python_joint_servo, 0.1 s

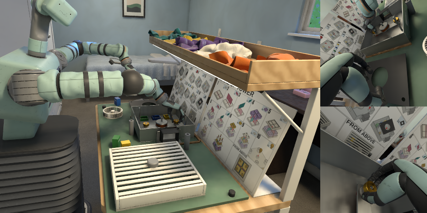R joints 105 25 -96 72 81 -97 140, 662 -39 51, 16 -8 -98, 84 -50 18, 20, tips 12 23 105, 18 56 105, 3 57 105. L joints 57 93 -38 114 122 -63 3, 498 286 145, 1 0 -100, -64 77 0, 19, tips 14 -17 90, 14 -61 92, 5 -36 62. Torso joints 157. Base. Camera 296 -978 521, 27 89 -37, 96 -27 4
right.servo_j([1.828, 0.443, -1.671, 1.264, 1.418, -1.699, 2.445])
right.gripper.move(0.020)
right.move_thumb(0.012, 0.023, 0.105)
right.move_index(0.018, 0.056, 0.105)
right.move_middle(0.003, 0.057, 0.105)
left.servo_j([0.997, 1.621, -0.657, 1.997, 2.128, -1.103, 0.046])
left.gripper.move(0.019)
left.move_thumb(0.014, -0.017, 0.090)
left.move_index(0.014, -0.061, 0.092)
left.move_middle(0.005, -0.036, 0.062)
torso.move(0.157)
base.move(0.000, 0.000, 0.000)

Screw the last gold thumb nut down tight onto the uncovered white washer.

right.servo_j([1.834, 0.220, -1.659, 0.874, 1.700, -1.995, 2.697])
right.gripper.move(0.005)
right.move_thumb(0.013, 0.036, 0.101)
right.move_index(0.018, 0.049, 0.103)
right.move_middle(0.003, 0.052, 0.104)
left.servo_j([0.998, 1.620, -0.657, 1.998, 2.127, -1.103, 0.048])
left.move_index(0.013, -0.061, 0.092)
left.move_middle(0.005, -0.037, 0.062)
